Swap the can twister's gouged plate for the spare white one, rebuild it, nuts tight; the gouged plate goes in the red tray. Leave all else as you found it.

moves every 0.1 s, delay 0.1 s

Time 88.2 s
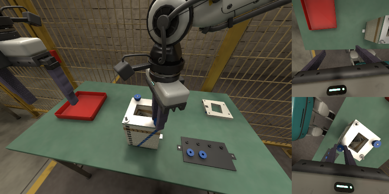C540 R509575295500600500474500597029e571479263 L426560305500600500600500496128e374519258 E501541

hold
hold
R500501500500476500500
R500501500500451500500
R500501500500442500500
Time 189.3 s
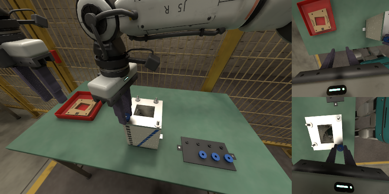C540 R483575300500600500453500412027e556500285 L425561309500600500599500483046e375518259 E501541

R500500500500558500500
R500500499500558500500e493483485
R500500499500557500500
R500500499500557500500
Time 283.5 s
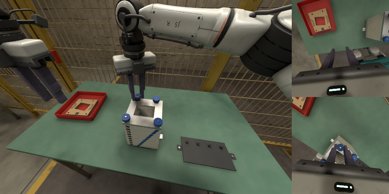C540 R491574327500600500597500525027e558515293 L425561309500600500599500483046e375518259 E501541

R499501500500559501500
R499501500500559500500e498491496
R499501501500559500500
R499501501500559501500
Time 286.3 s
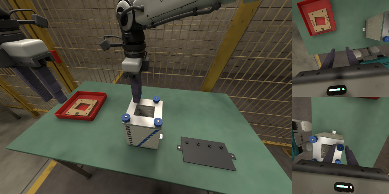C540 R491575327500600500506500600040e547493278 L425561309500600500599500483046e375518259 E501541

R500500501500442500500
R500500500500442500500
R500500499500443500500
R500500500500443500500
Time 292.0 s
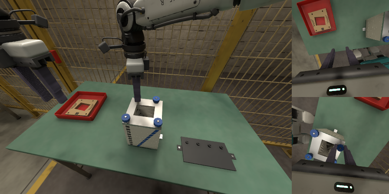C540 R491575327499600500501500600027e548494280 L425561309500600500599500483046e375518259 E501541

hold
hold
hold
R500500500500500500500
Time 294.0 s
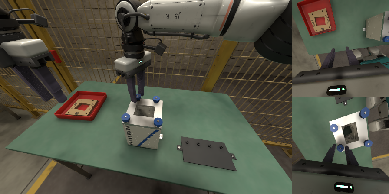C540 R491575327500600500452500412039e556508290 L425561309500600500599500483046e375518259 E501541

R500500500500443500500
R500501500500443500500
R500500500500442500500
R500500500500442500500
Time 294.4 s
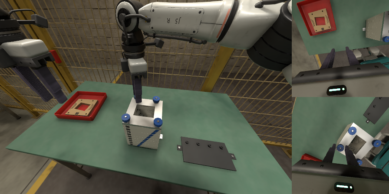C540 R491575327500600500536500407039e558512292 L425561309500600500599500483046e375518259 E501541

R500500500500443500500e501505502
R500500500500443499500
R500500500500442499500
R500500500500442500500
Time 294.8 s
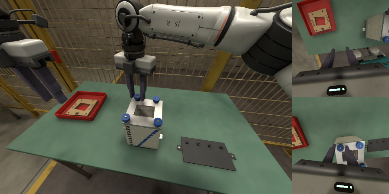C540 R491575327500600500595500468039e558515293 L425561309500600500599500483046e375518259 E501541

R500500500500443500500
R500500500500443500500
R500500500500446500476
R500500500500466500500
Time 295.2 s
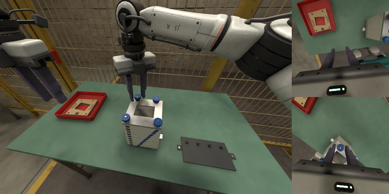C540 R491575327500600500586500551039e558519294 L425561309500600500599500483046e375518259 E501541

R500501500500488499500
hold
hold
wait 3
R500500500500524500500
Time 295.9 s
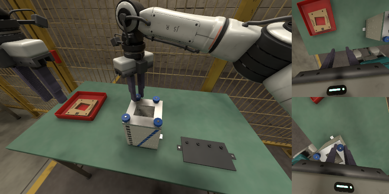C540 R491575327500600500574500567028e558520295 L425561309500600500599500483046e375518259 E501541

R500500500501548500500e501491497
R500500500501557500500
R500500500500558500500 L500500500
R500500500500558500500
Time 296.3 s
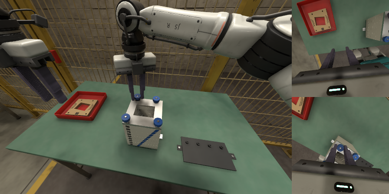C540 R491575327500600500599500516028e558517294 L425561309500600500599500483046e375518259 E501541

R500500500500558500500
R500500500500558500500
R500500500500557500500e498490496
R500500500500557500500
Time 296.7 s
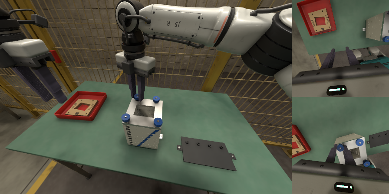C540 R491575327500600500576500435028e558515293 L425561309500600500599500483046e375518259 E501541

R500500500500558500500
R500500500500558500500
R500500500500558500500
R500500500500558500500e497489495
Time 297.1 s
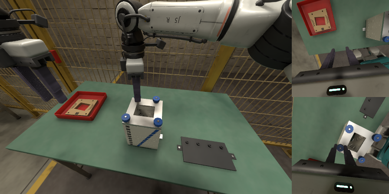C540 R491575327500600500499500400028e557511291 L425561309500600500599500483046e375518259 E501541

R500500500500557500500
R500500500500557500500
R500500500500558500500
R500500500500558500500e496489493
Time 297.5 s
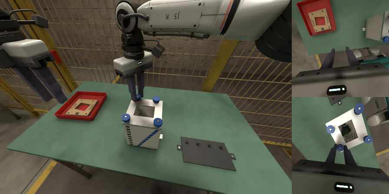C540 R491575327500600500423500436028e556507289 L425561309500600500599500483046e375518259 E501541

R500500500500558500500
R500500500500557500500
R500500500500557500500
R500500500500558500500e493487490
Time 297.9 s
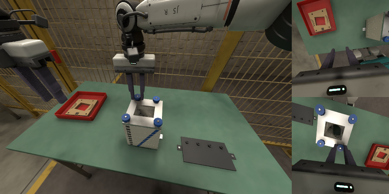C540 R491575327500600500402500517028e554502286 L425561309500600500599500483046e375518259 E501541

R500500500500558500500
R500500500501557500500
R500500500501557500500
R500500500500558500500
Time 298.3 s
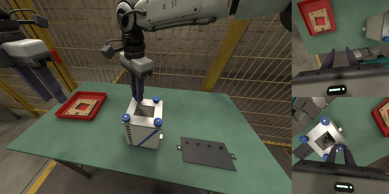C540 R491575327500600500450500586028e551497282 L425561309500600500599500483046e375518259 E501541

R500500500500554500512
R500500500500533500500
R500500500500512500500
hold
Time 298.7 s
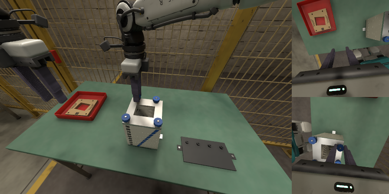C540 R491575327500600500519500598028e548494279 L425561309500600500599500483046e375518259 E501541

R500500500500496500500
R500500500500475500500
R500500500500454500500
R500500501500444500500
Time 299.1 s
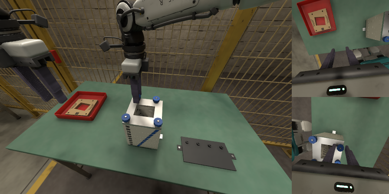C540 R491575327500600500506500600040e548494280 L425561309500600500599500483046e375518259 E501541

R500500501500442500500e507509508
R500500500500443500500
R500500500501443500500
R501500500500442500500
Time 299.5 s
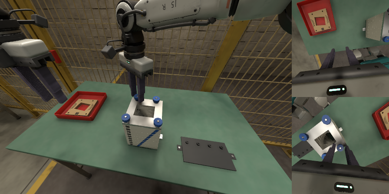C540 R491575327500600500429500570040e552499284 L425561309500600500599500483046e375518259 E501541

R500500500500442500500
R500500500500443500500
R500501499500443500500
R500500500500442500500e504508505
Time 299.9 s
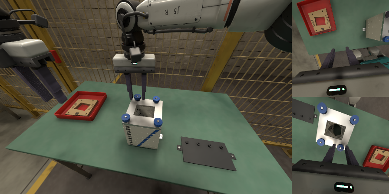C540 R491575327500600500400500490040e555504287 L425561309500600500599500483046e375518259 E501541

R500500500500442500500
R500500500500443500500
R500500500500443500500
R500500500500442500500
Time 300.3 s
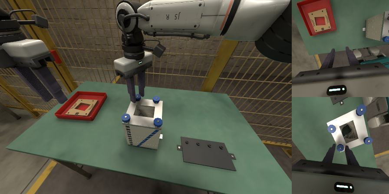C540 R491575327500600500443500418040e557508290 L425561309500600500599500483046e375518259 E501541

R500501500500442500500
R500500500500443500500
R500500500500443500500e501505502
R500500500500443500500
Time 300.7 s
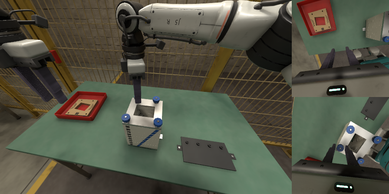C540 R491575327500600500526500403040e558513292 L425561309500600500599500483046e375518259 E501541

R500500500500442500500
R500500500500442500500
R500500501500443499500
R500501500500443499500
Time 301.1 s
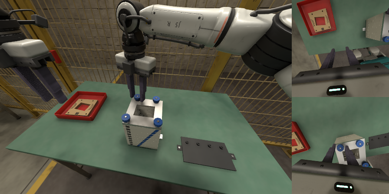C540 R491575327499600500591501458040e558516293 L425561309500600500599500483046e375518259 E501541

R500500500500442500500
R500500500500442500500
R500500500500446500475
R500501500500466500500
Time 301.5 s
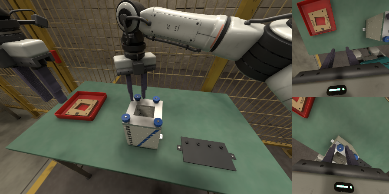C540 R491575327500600500591500542040e558519294 L425561309500600500599500483046e375518259 E501541

R500500500
hold
hold
hold
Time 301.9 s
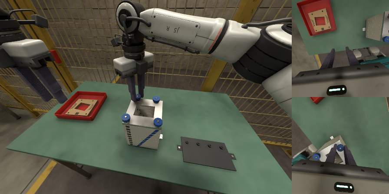C540 R491575327500600500574500567029e558521295 L425561309500600500599500483046e375518259 E501541

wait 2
R500500500500524500500e500493498
R500500500500548500500
R500500500500557500500
R500500500500557500500
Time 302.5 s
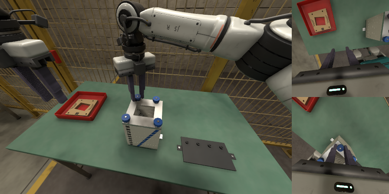C540 R491575327499600500593500537029e558519294 L425561309500600500599500483046e375518259 E501541

R500500500500558500500
R500500500500558500500
R500500500500558500500
R500500500500558500500e498488495
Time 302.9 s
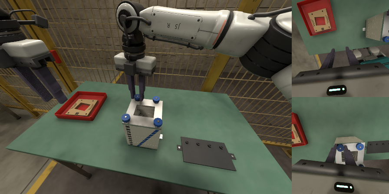C540 R491575327500600500588501453029e558516293 L425561309500600500599500483046e375518259 E501541

R500500500500557500500
R500500500500557500500
R500500500500558500500
R500500500500558500500
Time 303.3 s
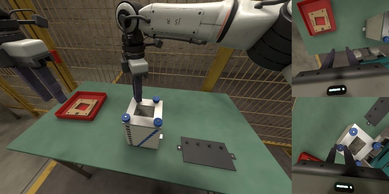C540 R491575327500600500521500402029e557512291 L425561309500600500599500483046e375518259 E501541

R500500500500558500500
R500500500500558500500
R500500500500557500500e496489494
R500500500500557500500
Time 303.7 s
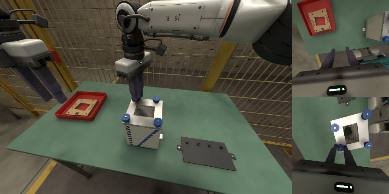C540 R491575327500600500439500421029e556508290 L425561309500600500599500483046e375518259 E501541

R500500500500558500500
R500500500500558501500
R500500501500558501500
R500500501500558500500e494487491
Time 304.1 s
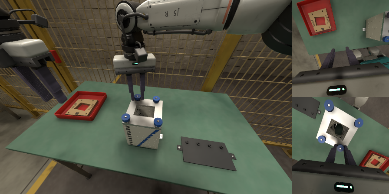C540 R491575327500600500400500496029e555504287 L425561309500600500599500483046e375518259 E501541

R500500501500557500500
R500500500500557500500
R500500500500558500500
R500500500500558500500
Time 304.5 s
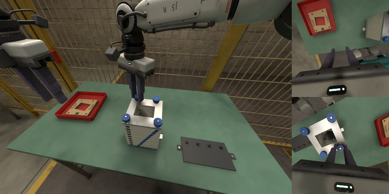C540 R491576327500600500432500574029e552499284 L425561309500600500599500483046e375518259 E501541

R500500500500557500500
R500500500500553500511
R500499500500534500500
hold
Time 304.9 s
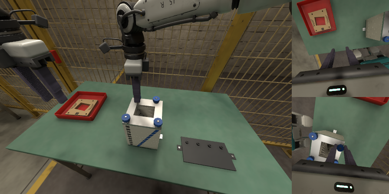C540 R491576327499600500510500599029e549495280 L425561309500600500599500483046e375518259 E501541

hold
hold
hold
R500500500500496499500
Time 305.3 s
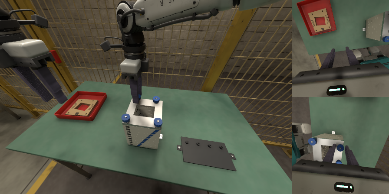C540 R491575327499600500521500598040e548494279 L425561309500600500599500483046e375518259 E501541

R500501500500477499500
R500501500500456500500e506506506
R501500500500446500500
R501500500500445500500
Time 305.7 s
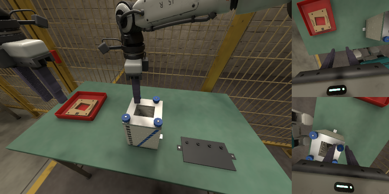C540 R491575327500600500487500599040e549496281 L425561309500600500599500483046e375518259 E501541

R500501500500445500500
R500500501500445500500
R500500500500444500500
R500500500500444500500
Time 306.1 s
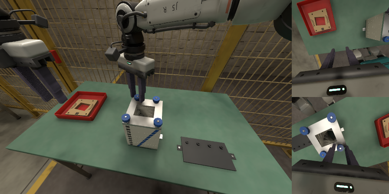C540 R491575327500600500418500557040e553500285 L425561309500600500599500483046e375518259 E501541

R500500500500445500500
R500500500500445500500e504508505
R500500500500445500500
R500500500500445500500
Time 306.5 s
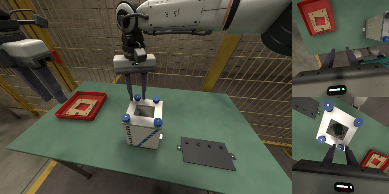C540 R491575327500600500403500477040e555505288 L425561309500600500599500483046e375518259 E501541

R500501500500445500500
R500500500500444500500
R500500500500444500500
R500500500500445500500e501506503
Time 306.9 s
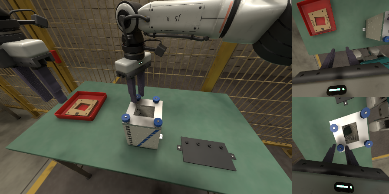C540 R491575327500600500452500412040e557509290 L425561309500600500599500483046e375518259 E501541

R500500500500445500500
R500500500500448500475
R500501500500468500500
R500500500500489500500
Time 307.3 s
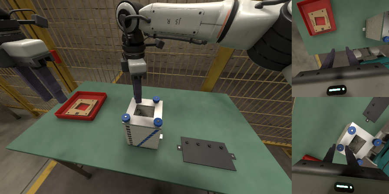C540 R491575327500600500531501405040e558513292 L425561309500600500599500483046e375518259 E501541

hold
hold
hold
R500500500500523500500
R500500500500545500500
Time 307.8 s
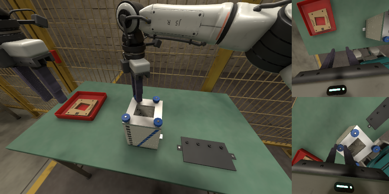C540 R491575327500600500541500409028e558513292 L425561309500600500599500483046e375518259 E501541

R500500500500553500500
R500500500500554500500
R500500500500554500500e496489495
R500500500500554500500
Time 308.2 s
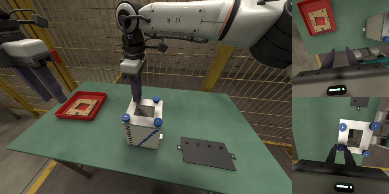C540 R491575327500600501469500405028e557510291 L425561309500600500599500483046e375518259 E501541

R500500500500554500500
R500500500500554500500
R500500500500554500500
R500500500500554500500e495489493
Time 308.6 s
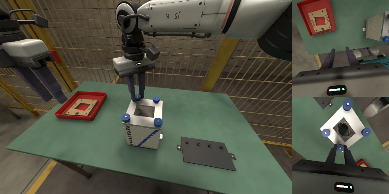C540 R491575327500600501414500449028e556506289 L425561309500600500599500483046e375518259 E501541

R500500500500554500500
R500500500500553500500
R500500500500553500500
R500500500500554500500
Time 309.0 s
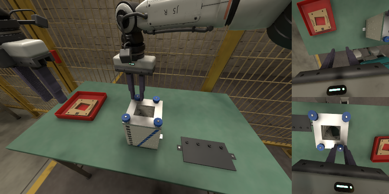C540 R491575327500600500407500536028e554502286 L425561309500600500599500483046e375518259 E501541

R500500500500554500500e492488491
R500500500500555500500
R500500500500555500500
R500500500500551500500
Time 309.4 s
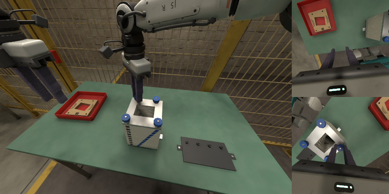C540 R491576327500600500462500593027e551497282 L425561309500600500599500483046e375518259 E501541

R500500500500532500500
R500500500500512500500
hold
hold
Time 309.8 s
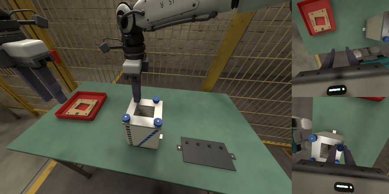C540 R491576327500600500509500600027e549495280 L425561309500600500599500483046e375518259 E501541

R500500500500501500515
hold
hold
hold
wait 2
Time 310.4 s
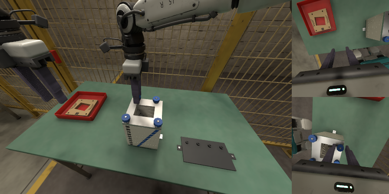C540 R491576327500600500510500600042e549495280 L425561309500600500599500483046e375518259 E501541

R500495500
R500486500
R500480499500490500500
R499480498500472500500
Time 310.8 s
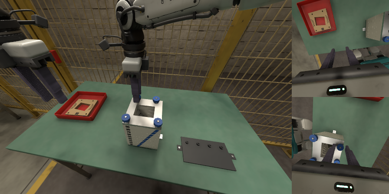C540 R491573327500600500510500600042e549494280 L425561309500600500599500483046e375518259 E501541

R498484495500458500500
R497490490500451500500
R496495485500448500500
R495498481500447500500e507500501
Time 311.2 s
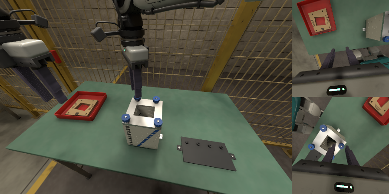C540 R490566324500600500455500590042e551495280 L425561309500600500599500483046e375518259 E501541

R494500479500448500500
R493500479500448500500
R493501479500447500500
R493501479500447500500
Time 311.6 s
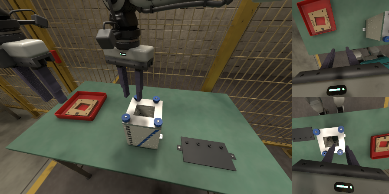C540 R488565316500600500405500531042e554495281 L425561309500600500599500483046e375518259 E501541

R494501478500448500500
R494501478500448500500
R494502480499448500500
R494504482499448500500e500509506
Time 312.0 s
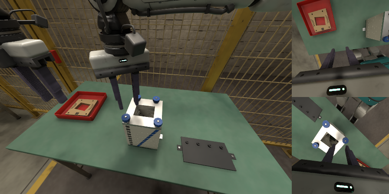C540 R485566306500600501412500453042e557498284 L425561309500600500599500483046e375518259 E501541

R496509486500450500500
R497514491500454500500
R499517496500467500500
R500520499500485500500
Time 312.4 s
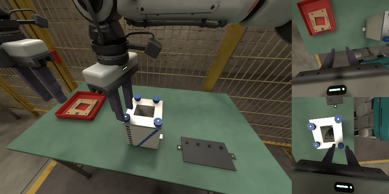C540 R483569300500600501467500406042e557503287 L425561309500600500599500483046e375518259 E501541

R500516500499497500473
hold
hold
hold
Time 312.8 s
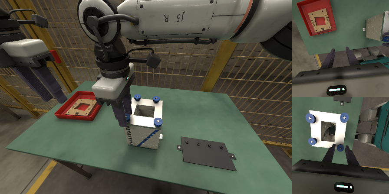C540 R483575300500600500480500402034e557507289 L425561309500600500599500483046e375518259 E501541

hold
hold
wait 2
R500500500501523500500
R500500500501547500500
